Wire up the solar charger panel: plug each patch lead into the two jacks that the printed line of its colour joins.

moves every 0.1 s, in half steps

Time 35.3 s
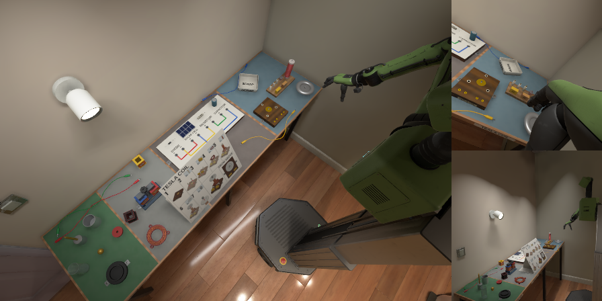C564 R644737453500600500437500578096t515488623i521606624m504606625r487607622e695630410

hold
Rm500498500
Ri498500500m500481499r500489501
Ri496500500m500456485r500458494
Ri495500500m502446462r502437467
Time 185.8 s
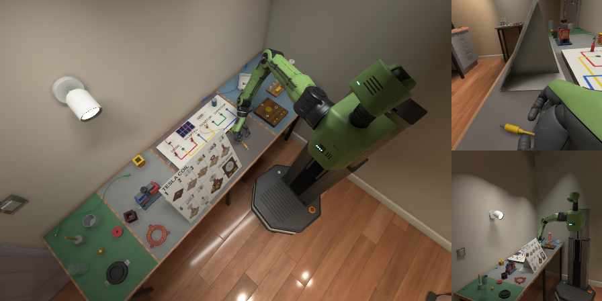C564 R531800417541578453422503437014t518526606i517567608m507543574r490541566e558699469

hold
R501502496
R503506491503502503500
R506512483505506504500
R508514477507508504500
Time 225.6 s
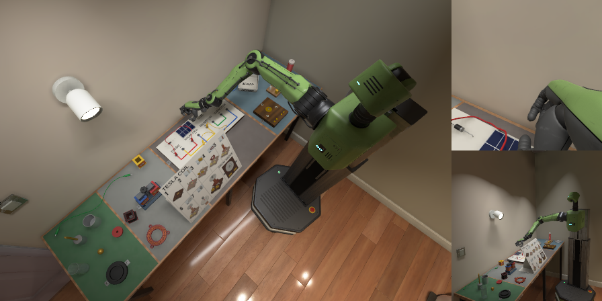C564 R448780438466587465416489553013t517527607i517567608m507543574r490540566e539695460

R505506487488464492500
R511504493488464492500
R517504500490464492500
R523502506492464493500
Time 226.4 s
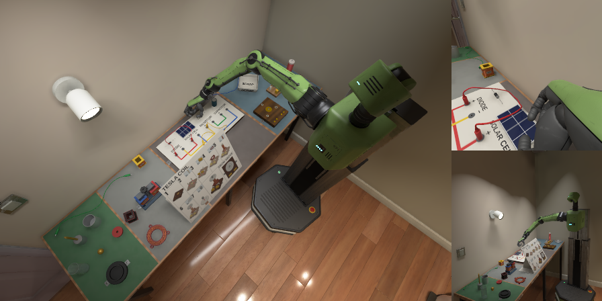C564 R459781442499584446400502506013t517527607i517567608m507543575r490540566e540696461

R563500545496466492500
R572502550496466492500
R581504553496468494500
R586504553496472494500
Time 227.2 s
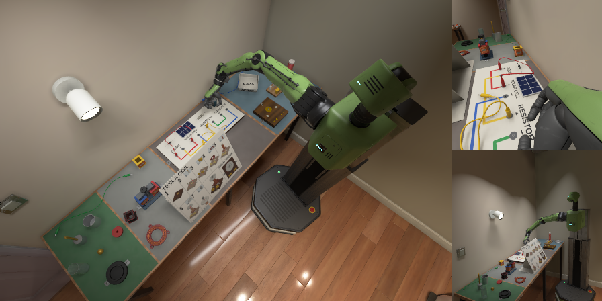C564 R487782459523581446404509473013t517527607i517567608m507543575r490540566e546698464

hold
hold
hold
hold
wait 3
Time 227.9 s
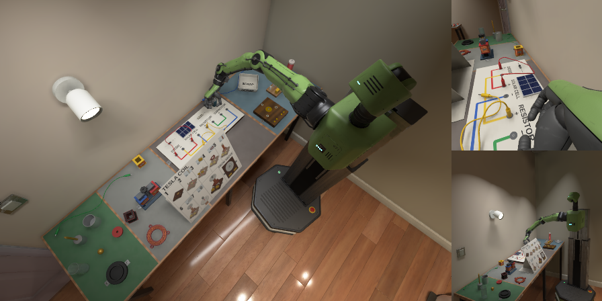C564 R486782459523581446404509473013t517527607i517567608m507543575r490540566e546698464

B499500504
B495500517
R501500498 B490500536
B485499553
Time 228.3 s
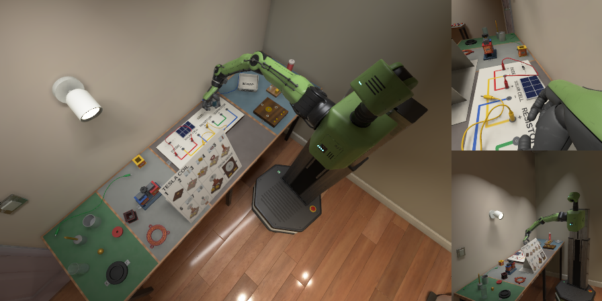C564 R484782454526581448406509468013t517527607i517567608m507543575r490540566e543698461

R500500496 B482499564
B480499568
B481499564
B484499556
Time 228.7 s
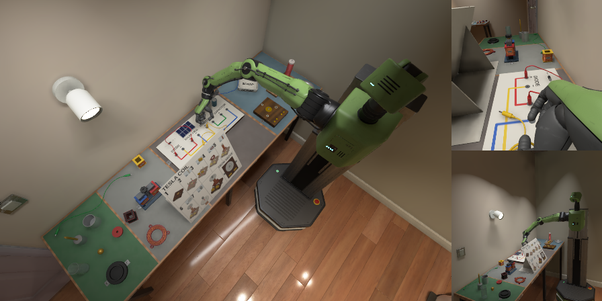C564 R476782431535581453413509451013t517527607i517567608m507543575r490540566e532698450

B489499541
R500500500 B494500522
R500500503
hold
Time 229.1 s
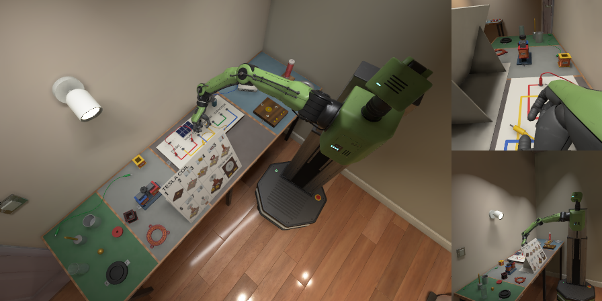C564 R474782421539581456417509444013t517527607i517567608m507543575r490540566e528698444

hold
hold
hold
R517504478494494498500
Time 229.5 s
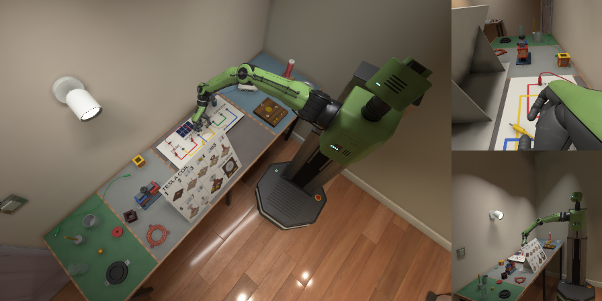C564 R474782422538581456417509445013t517527607i517567608m507543575r490540566e529698444

R529510457488490499500
R524530461492500501500
R504546481501518506500
R483546502508528506500
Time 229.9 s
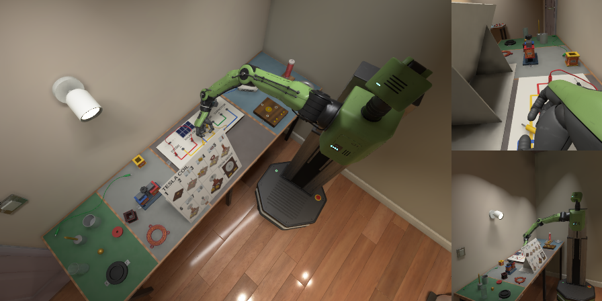C564 R478788415537580452416506446013t517527607i517567608m507543575r490540566e531701446

R471536516508532506500
R468524519508528503500
R476518515506522502500
R487508508503512502500
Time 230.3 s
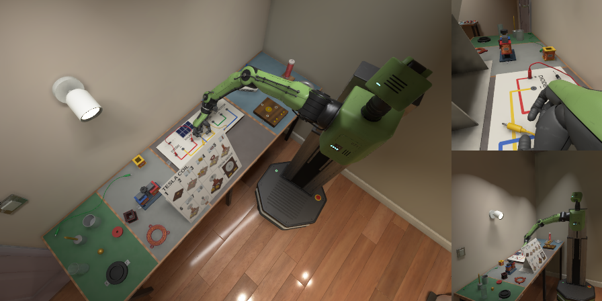C564 R472794418525583450407506463013t517527607i517567608m507543575r490540566e533704447

hold
hold
R500500500
R500502497
R500506490502502501500
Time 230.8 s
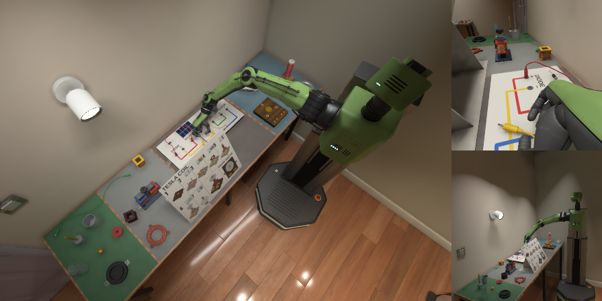C564 R471795418523583450406506465013t517527607i517567608m507543575r490540566e534705447

R502512481503502502500
R502518474505504504500
R503520472504504505500
R502518477504504505500
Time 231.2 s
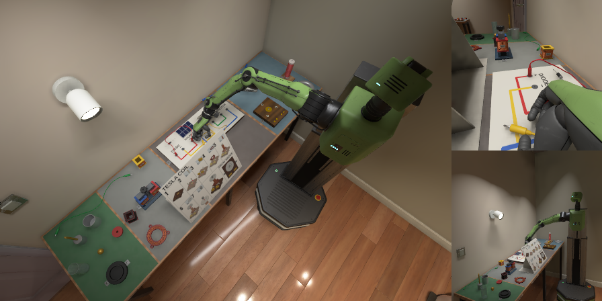C564 R471798413520585452405504468013t517527607i517567608m507543575r490540566e534706447

R502518481504504505500
R501516486504504505500
R502516491501504506500
R501512496501504506500
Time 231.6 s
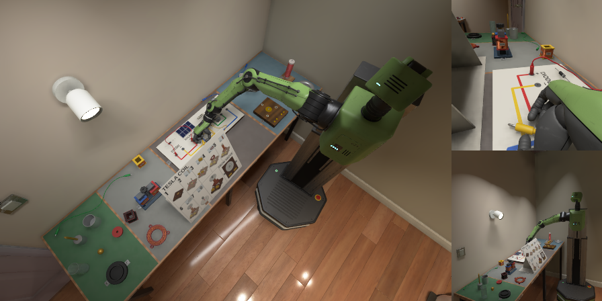C564 R471801411516587453405501470013t517527607i517567608m507543575r490540566e536709447

R500510497
hold
R501502498
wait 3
R500502500
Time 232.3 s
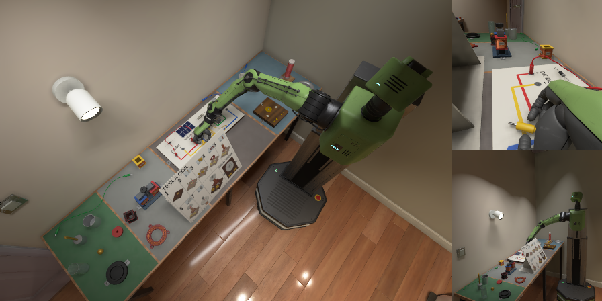C564 R471803410514587453404500471013t517527607i517567608m507543575r490540566e537710447

hold
hold
R500504500500502500500t500499500
hold
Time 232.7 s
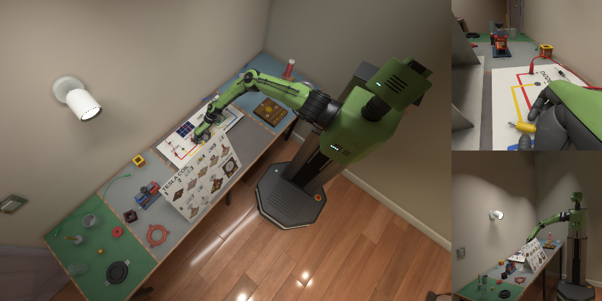C564 R471803410514587453404500472013t517527606i517567608m507543575r490540566e537710447

hold
hold
Rt500504500i500495500
hold
hold
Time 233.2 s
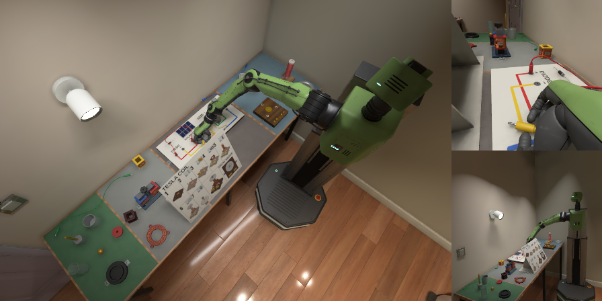C564 R471803410513587453404500472009t518530606i518563607m507543574r490540566e537710447

Rt500503500i501495500
hold
Rt499502501i500496501
Rt499503501i500496501
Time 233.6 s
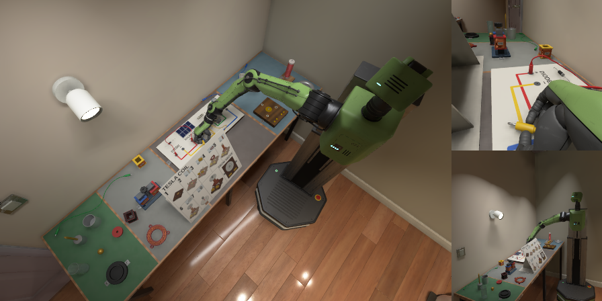C564 R471803410513587453404500472004t518532606i518559608m507543574r490540566e537710447

Ri500496500
Rt500504500i501495500
Rt500503498i501496498m500500499
Rt501510494i502490494m500500497r500500498
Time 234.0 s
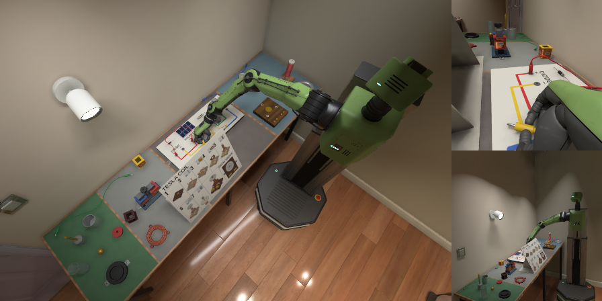C564 R471803410513587453404500472001t518534606i519556608m507543574r490540566e537710447

Rt501517489i503484488r500500497
Rt502518489i504483488m500500497r500500497
R503502500t502519489i504482488m500500497r500500497
Rm500500497r500500497
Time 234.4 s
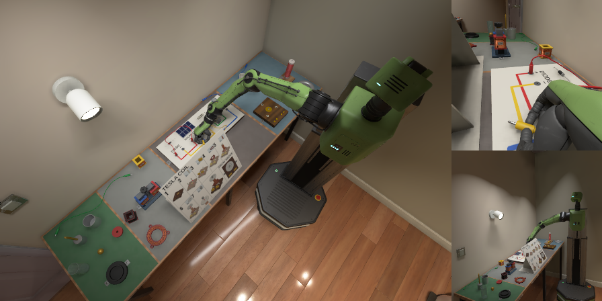C564 R471803410513587453404500472000t518536605i519556607m507543570r490541562e537710447

Rm500500497r500500497
Rm500500497r500501497
R500496500498498499500
R500486500498494496500m500500497r500501498
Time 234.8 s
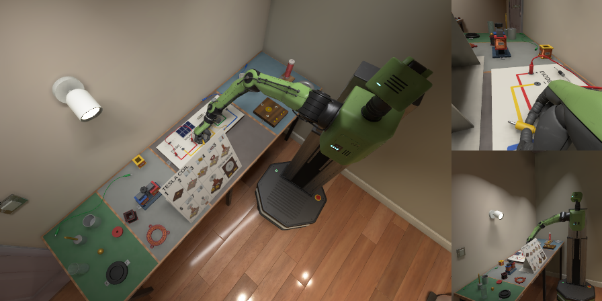C564 R471803410514587453404500471000t518536606i519556607m507543566r490541558e537710447

R502474501498488493500t502517490i504483489m500500497r500501498
R504462501499482492500t501513493i503487492m500500497r500501498
R508462499499474494500t500508496i502491495m500501498r500501498
R515468496502468501500r500501499
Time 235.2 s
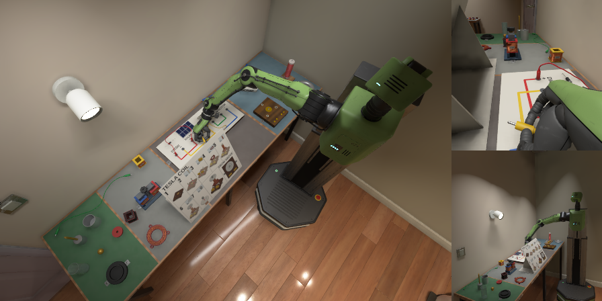C564 R472796411523586454408504460000t518535606i519556608m507544563r490543556e533704446

R518476493501464508500m500501499
R516480489500462513500
R512480484498464516500
R508480476494466518500
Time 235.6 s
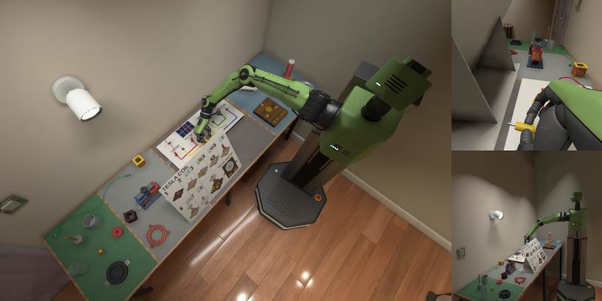C564 R476792408527588462423495436000t518535606i520555608m507545562r490543555e531701445

R503478470493468520500
R497478463492470524500
R491478458492472527500
R483478455491476528500
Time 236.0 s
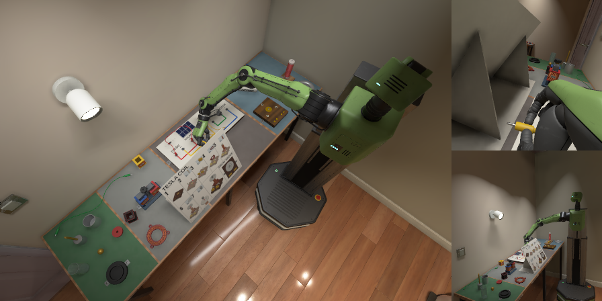C564 R474787401519590462441479422000t518535606i520555608m507545562r490543555e530701444

R476478455492480531500
R471478456492482534500
R463480455494486538500
R459480457494490538500
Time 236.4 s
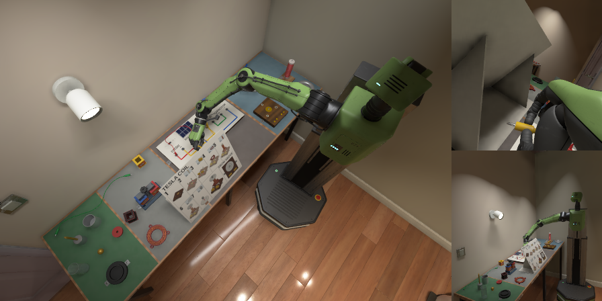C564 R467783391501591459458463417000t518535606i520555608m507545562r490543555e529703442

R457478458494492538500t502510495i501490494
R454474458496494539500
R454470458499494539500t501509496i501491495
R451466461499494539500t501509496
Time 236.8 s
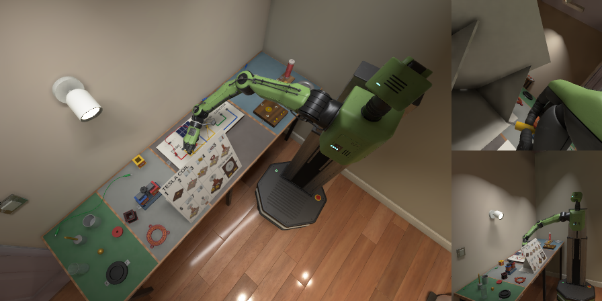C564 R456777383478587456474451416000t518535606i519555608m507545562r490543555e528707440

R448464469501496538500
R444464478504500538500t501510495
R444464485505502536500t501509495
R445468494505506531500t501509496
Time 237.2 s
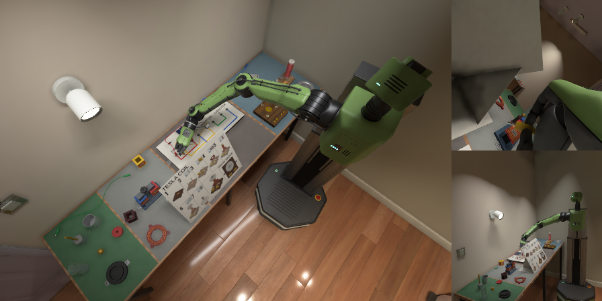C564 R446770379458581458487449415000t518535606i519555608m507545562r490543555e526708437

R460476500504506521500
R480488500
hold
R500500500499500502500
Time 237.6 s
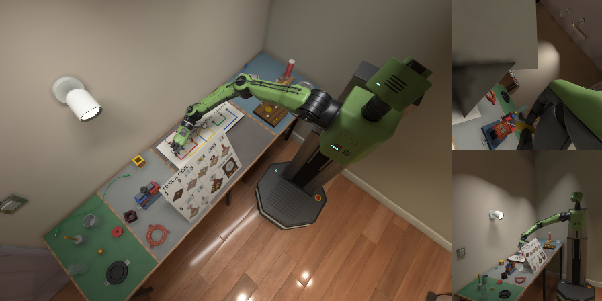C564 R440767379450577461489449414000t518535606i519555608m507545562r490543555e525708436

hold
hold
hold
B499500498
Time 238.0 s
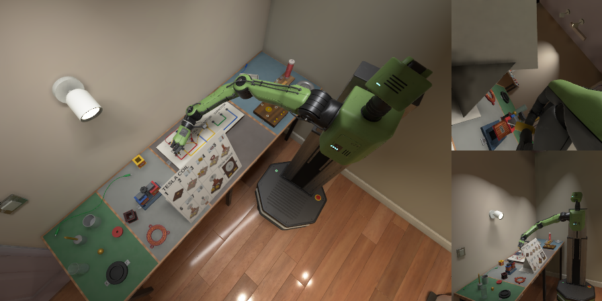C564 R440767379450577460490449415000t518535606i519555608m507545562r490543555e525708436

B493500488
B482500471
R502498507 B474501456
B472501454
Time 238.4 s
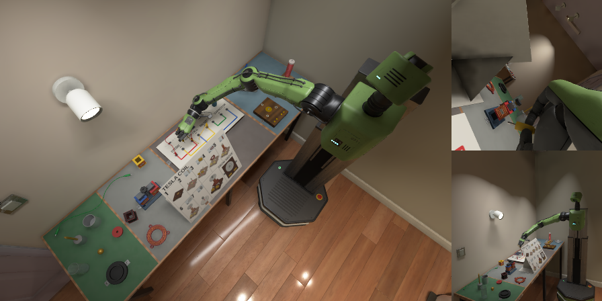C564 R445767403446577465482449416000t518535606i519555608m507545562r490543555e533708448

B478501465
B489500485
R496502486
Rt501510495
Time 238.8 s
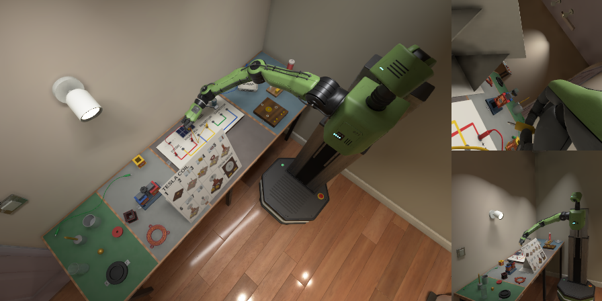C564 R450767414445577467478449417000t518535606i519555608m507545562r490543555e542708459

Rt501509496
hold
hold
hold
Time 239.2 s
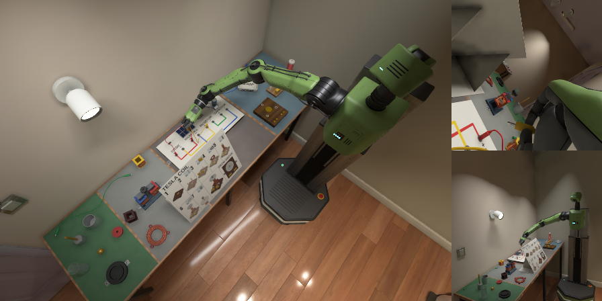C564 R450767414445577467478449417000t518535606i519555608m507545562r490543555e542708459

hold
hold
hold
R492500493504502509500
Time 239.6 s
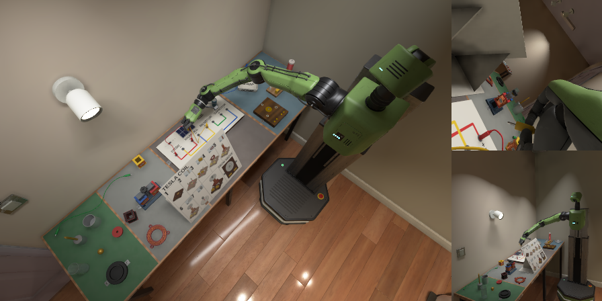C564 R449767414444576468478449417000t518535606i519555608m507545562r490543555e542708459

R482504488510506519500
R474506481514508524500
R470506479519510528500
R469506478520510529500
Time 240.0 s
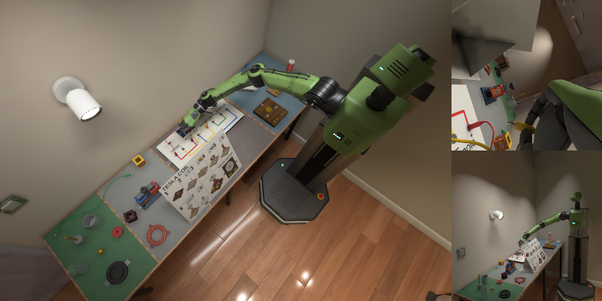C564 R443768410429568479482455413000t518535606i519555608m507545562r490543555e543712457

R467504477523510529500
R469504478524512527500
R471508477525514525500
R478516479527516522500
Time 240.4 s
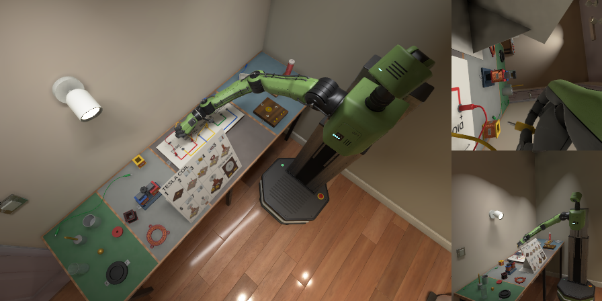C564 R437769407417556497482467407000t518535606i519555608m507545562r490543555e543719453

R485528478527518517500
R495546481529520509500
R502562480529522502500
R511574483526522494500
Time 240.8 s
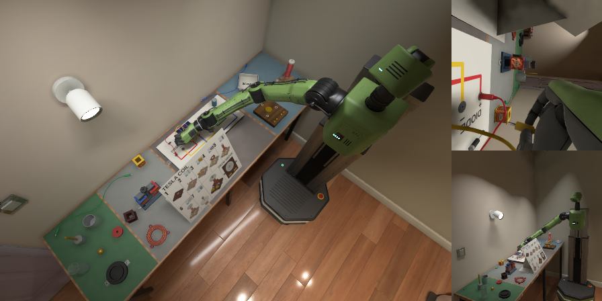C564 R436779404415550520469485406000t518535606i519555608m507545562r490543555e545730445

R516574484524520490500
R519564486518516487500t500510495i502490495
R518550487513512489500
R513530493
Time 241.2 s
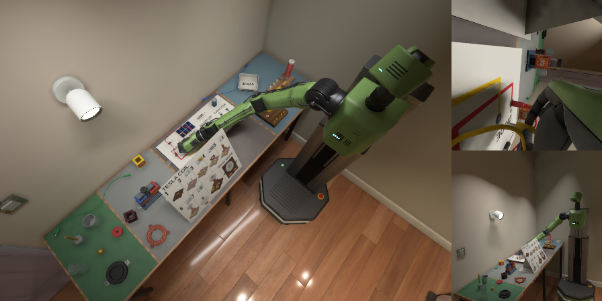C564 R439792401422553535459499409000t518535606i519555608m507545562r490543555e547738436

R505512498504502497500
hold
R501498498500500500500
hold
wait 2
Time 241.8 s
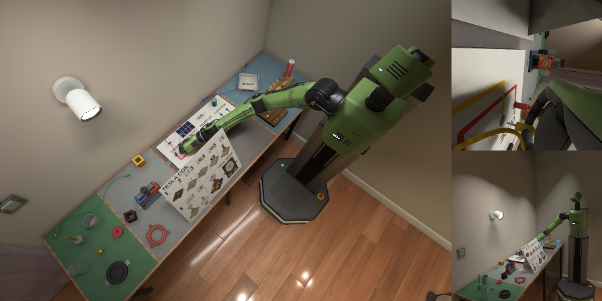C564 R440792401423553535459500409000t518535606i519555608m507545562r490543555e548739435

R497502501
R496506500
R493508496500502500500
R494508494
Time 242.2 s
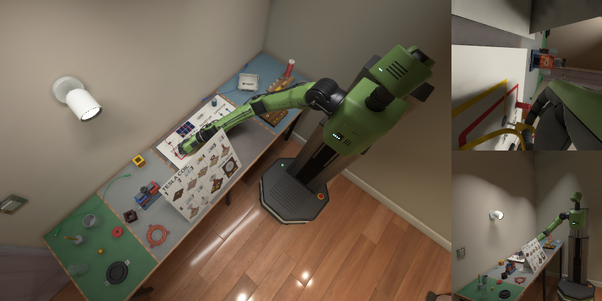C564 R439793401423553536458500409000t518535606i519555608m507545562r490543555e547740434

hold
hold
hold
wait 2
R498502499
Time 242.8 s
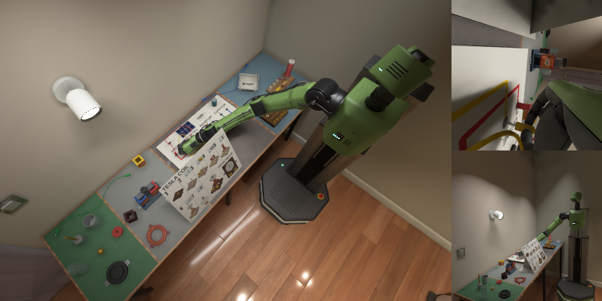C564 R438794401423553536458500409000t518535606i519555608m507545562r490543555e547740433

hold
R501504498
R500506500
R500506500
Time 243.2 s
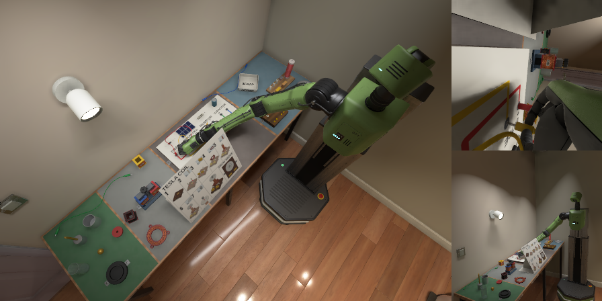C564 R438795401423553536458500409000t518535606i519555608m507545562r490543555e547740432

R503502499
R504500500500498500500
R506500501
R506500501500498500500
